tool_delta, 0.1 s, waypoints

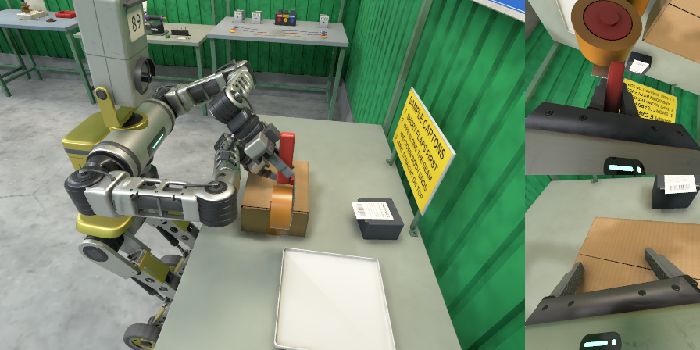R 63 623 800, 76 60 26, 32 0 -95, 108. L 73 442 566, 70 70 -16, 10 13 99, 22. Base. Camera 753, 2 63 77, 100 -2 0

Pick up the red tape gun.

R496499502500498499500 L540512518497501504479 B500500500
